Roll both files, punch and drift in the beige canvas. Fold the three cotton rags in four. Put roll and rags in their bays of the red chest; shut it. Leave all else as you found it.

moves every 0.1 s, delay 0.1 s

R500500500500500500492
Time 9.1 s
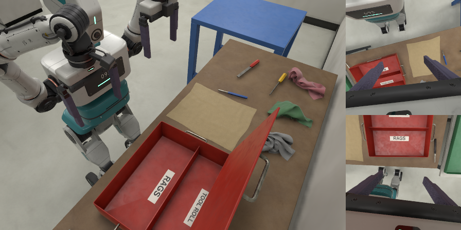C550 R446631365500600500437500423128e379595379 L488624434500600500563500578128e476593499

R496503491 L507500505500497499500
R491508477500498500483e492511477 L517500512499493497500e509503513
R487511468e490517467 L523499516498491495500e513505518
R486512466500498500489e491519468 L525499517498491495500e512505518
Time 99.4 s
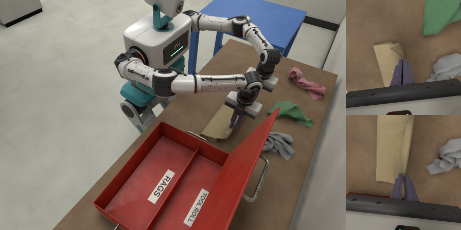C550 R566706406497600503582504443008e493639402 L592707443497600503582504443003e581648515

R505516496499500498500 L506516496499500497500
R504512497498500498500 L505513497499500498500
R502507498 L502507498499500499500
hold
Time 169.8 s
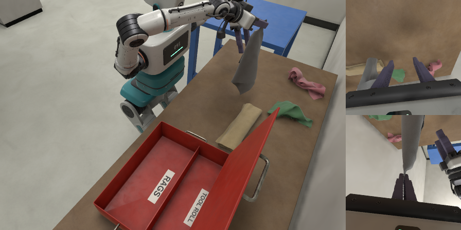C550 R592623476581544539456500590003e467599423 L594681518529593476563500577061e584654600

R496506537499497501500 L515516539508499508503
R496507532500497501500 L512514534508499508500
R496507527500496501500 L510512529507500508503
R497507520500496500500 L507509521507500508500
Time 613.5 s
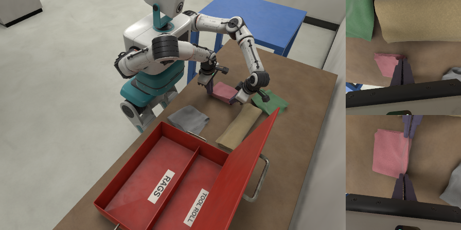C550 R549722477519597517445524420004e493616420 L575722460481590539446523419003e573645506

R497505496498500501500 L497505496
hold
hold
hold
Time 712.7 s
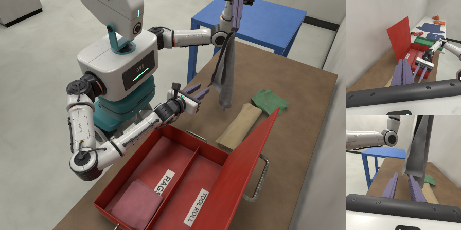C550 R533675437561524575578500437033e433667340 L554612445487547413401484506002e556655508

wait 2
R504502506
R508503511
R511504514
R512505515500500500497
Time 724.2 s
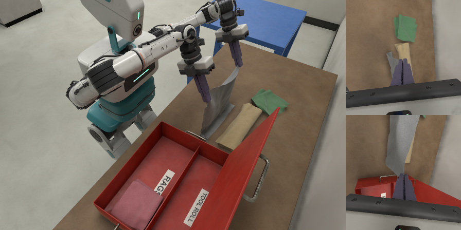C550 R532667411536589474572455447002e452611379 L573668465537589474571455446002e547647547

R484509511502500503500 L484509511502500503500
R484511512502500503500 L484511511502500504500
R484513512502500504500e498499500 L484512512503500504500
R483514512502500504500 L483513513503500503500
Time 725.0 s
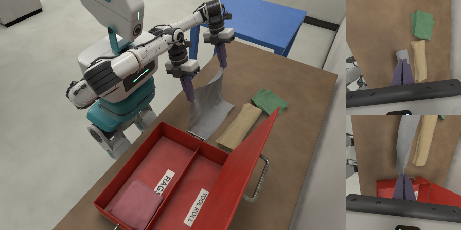C550 R518677421528594480575465445002e451611377 L559678475528594479575465444002e543652555

R484515511504500505500 L484515512504500505500
R484515511504499505500 L484515511504500505500
R485515510504499506500 L485516510504500506500
R486516510504500506500e504503500 L486516510504500506500
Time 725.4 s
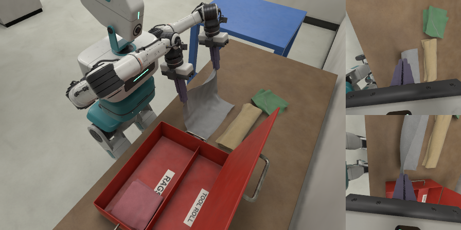C550 R511684426522596485578473443002e452613376 L552684481522596485577474442002e541653558

R486517510503500505500e503503500 L486517510504500505500
R485517510503500505500 L486517510504500505500
R486517510504500505500 L486517510503500505500
R487517509504500505500 L487517509503500505500
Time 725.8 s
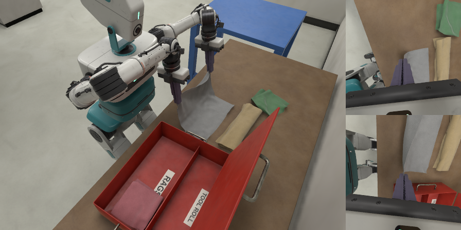C550 R504691431514599490580483442002e454615375 L545692485514599490579483441002e540655560

R488515508504500505500 L488515508504500505500
R491512507504500505500 L490512506504500505500
R495507504 L495507504
hold
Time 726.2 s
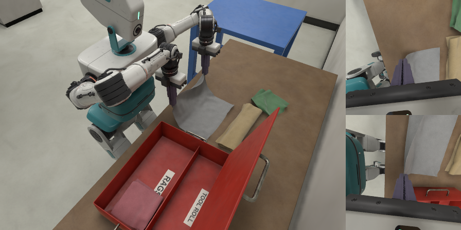C550 R500697434507600495581491442002e457619374 L541698488508600495579491440002e539657562

hold
hold
hold
R505501494501500501500 L504501495501499501500
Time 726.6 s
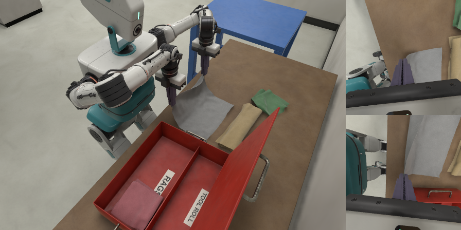C550 R499699435506600496581493441002e457619374 L540699489506600496580493440002e539657562

R511502489501500502500 L509502490502499503500
R514503486502501503500e502507495 L513503487502500503500
R516503485502501503500 L515503487501500502500
R517503484501500502500 L515503486501499502500
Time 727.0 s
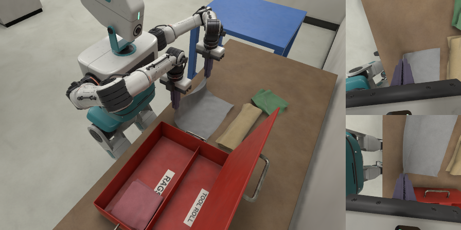C550 R504700430502600498581497441002e458622372 L544700485502600498580497440002e542657558

R518504483501500502500 L517504485502499502500
R520504484503500503500 L520504484503500503500
R522505484504500505500 L521505484503500504500e511496477
R522507484504500505500 L521507484504500505500
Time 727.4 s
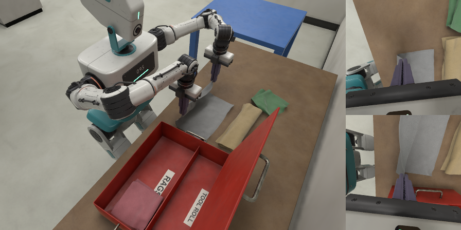C550 R512701422497600502581503441002e460627369 L552702478497600502581504441002e547656549

R521508485503500505500e511513502 L521508485504500505500
R518509487503500505500e510512503 L518510487503500505500
R515511490503500504500e510513503 L515510489503500504500
R513513491503500504500e510515503 L513512491503500504500e505499483
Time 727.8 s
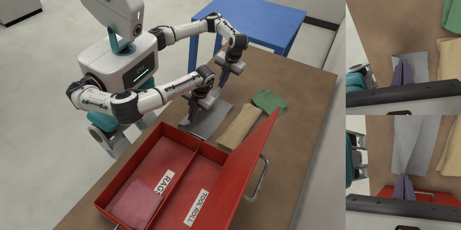C550 R520704417490599507580513441002e465634370 L560705472490599507580513441002e552656538

R512513491504500504500e510515504 L512514492503500504500e505496485
R510514492504500504500 L511514492503500504500e504499483
R509515493503500504500 L509515493504500504500e504503483
R509517494503500505500 L508517494504500504500
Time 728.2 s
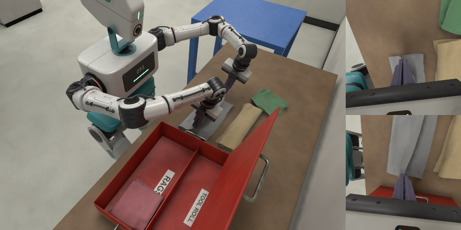C550 R525710413483598513579522442002e469641371 L565711468483598512579521442002e554655530

R509519494503500505500 L508518494503500504500
R508520495503500504500 L508520495503500505500
R507520495503500504500 L507520495503500505500
R506517496503500504500 L505517495503500504500
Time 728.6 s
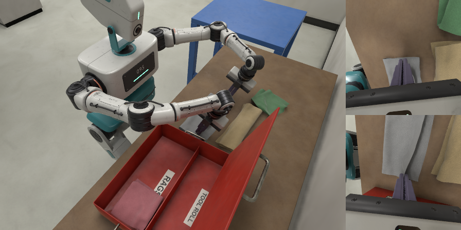C550 R529720410475595519577532444002e474649374 L569720466474595519576532444002e555659522

R504513497503500504500 L504513497503500504500
R502507498 L503507499
R501503500500500501500 L501503499501500500500
R500500500
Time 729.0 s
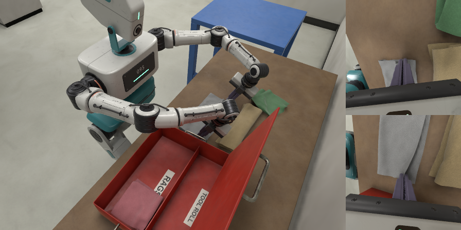C550 R531724409470593522575537445002e478655378 L571725464470593522575537445002e556662516

hold
hold
hold
R501500500 L502500500
R501501499 L504501500
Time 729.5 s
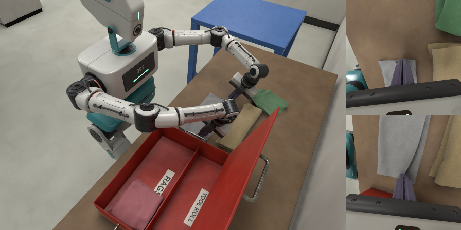C550 R531724409470593522575537445002e478655378 L571725464470593522575537445002e556662516

R501501499 L505501499
R501500499500500500507 L505501499500500500510
L503501499500500500507
hold
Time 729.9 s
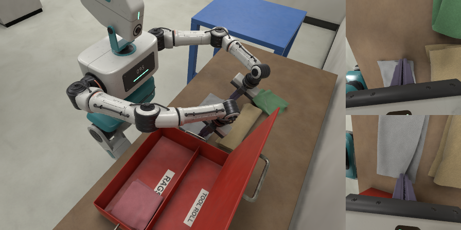C550 R531725408470593522575537445002e478656379 L573725464470593522575537445002e556662514

hold
hold
R500500500500500500497 L501500500500500500497
hold
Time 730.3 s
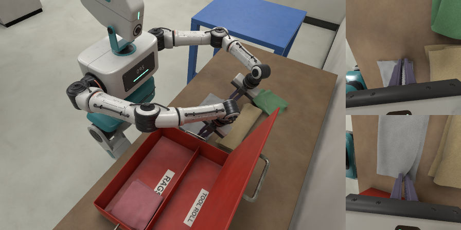C550 R531724408470593522575537445008e478656379 L573725464470593522575537445008e556662514

L500500500500500500506
R500500500500500500509
hold
hold
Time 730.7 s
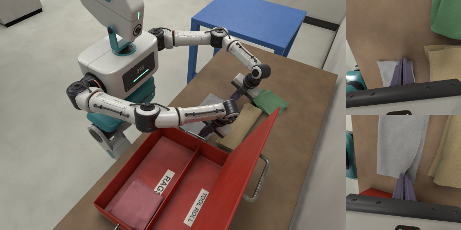C550 R531724408470593522575537445002e478656379 L573725464470593522575537445004e556662514

hold
hold
hold
R500500500500500500508 L500500500500500500508
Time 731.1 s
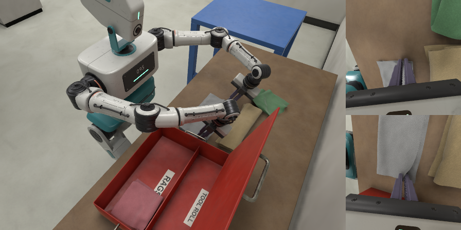C550 R531724408470593522575537445007e478656379 L573725464470593522575537445007e556662514

hold
hold
hold
R500500500500500500507 L500500500500500500507
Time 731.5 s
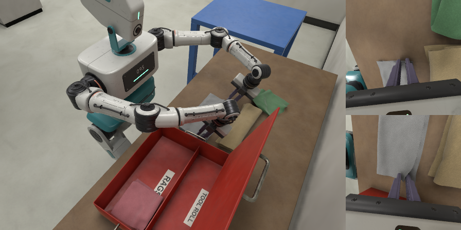C550 R531724408470593522575537445015e478656379 L573725464470593522575537445015e556662514

hold
L501499499
R503495498 L504494497
R506489495 L507489495e499489491
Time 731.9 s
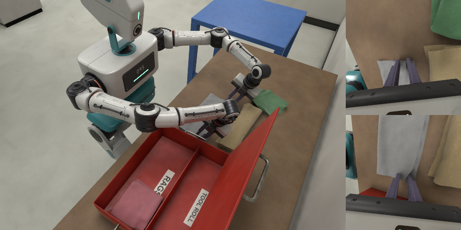C550 R531724408470593522575537445022e478656379 L573725464470593522575537445022e556662514

R508484494 L507485494e499483487
R508483495500501500503 L507483494500501500503
R505485500497507498500 L504485495497507499500
R502489505494513497506e491483489 L502488496495513498506
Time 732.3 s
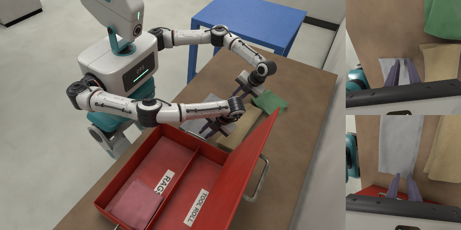C550 R535718406471593522574537443022e480654383 L577718461471593522574537443022e556657509

R499490510494516497500e489480488 L499489494494516498500
R497490515494517497500 L497490492494517498509
R496490518494516496500 L496491491494517498500
R496490521494516496505 L494491490493517498511
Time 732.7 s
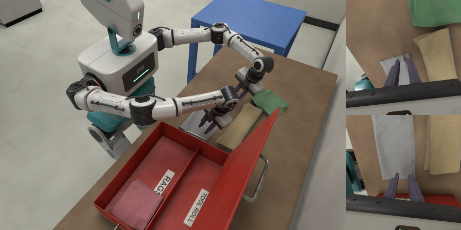C550 R534713411480596518559526424028e476646378 L576713458479596520558529424028e555654511

R495491523494516497500 L493491489493516498500
R494492525494516497503 L493492488494516498503
R495493525494516497500 L493493487494516498500e499494502
R495493524494516497503 L493493487494516498503
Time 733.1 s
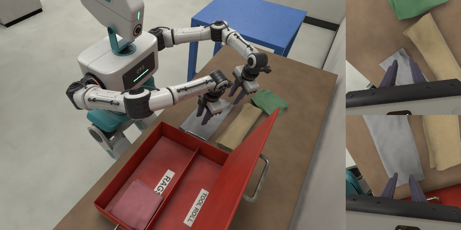C550 R532709422490599512540515410036e473638378 L573710453486598515537519409036e555653512

R495494522494516496500 L494493489494517498500
R495494519494516496503e496480514 L494495490493517498503
R496495515494517497500e497481516 L495495491493516498500
R497496511495515497500e498485514 L496496493494515498500
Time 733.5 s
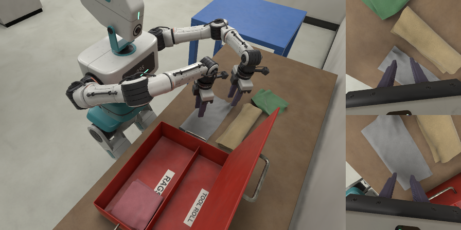C550 R530706431498600503517504401042e472630383 L570707448493599507513508401042e555651514

R499498506497509498500 L498498495496509499500
L500500499499503500500
R500500500 L500500500
hold
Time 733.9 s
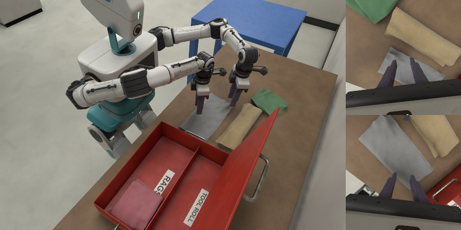C550 R529706433500600499505499400042e471625388 L570706446495600504501504400042e555651516

hold
hold
Re502506496
R500500501e506517490
Re508525487
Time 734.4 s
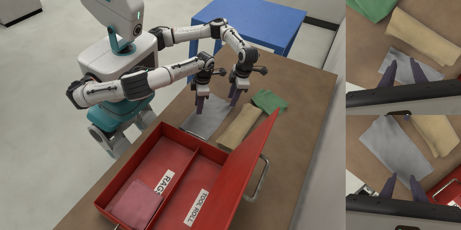C550 R529706433500600500505500400042e471626387 L570706446495600504502504400042e555651516

Re509530487
Re508530489
Re508530492
R500501501500501500500e508528496 L499501500500501501500
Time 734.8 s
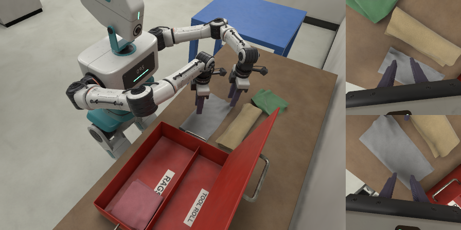C550 R529706433500600500505500400042e475639381 L570706446495600504502504400042e555651516

R501504503500506500500e505516500 L497504497501505503500
R502507507499511499500e504505505 L494507493501510505500
R501509510499513499500 L492509491501512506500
R501510512500513499500 L491510490501512506500
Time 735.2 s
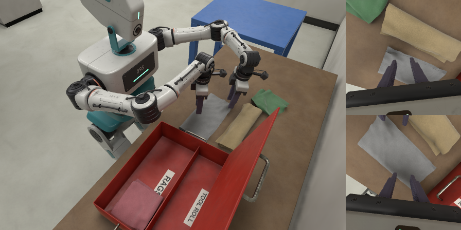C550 R530708435501600499494499400042e478646381 L568708444490599506491505401042e555652513

R502511512500512498500 L491511488501512506500
R502512513500512498500 L491511488501512506500
R502512513500513499500 L490512488501512506500
R502512513500513499500 L490512488501512506500
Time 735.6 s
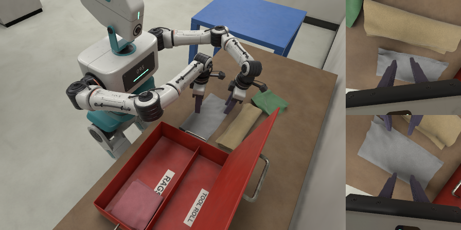C550 R530713441503600499474499403042e479648384 L564713439482598510472505404042e555655505

R502512513500513499500 L491511488501511506500
R502511512499512498500e505509509 L491510489501511506500
R502510511499512498500e505506510 L491510490501512506500
R501509511500513499500 L493509491501512506500
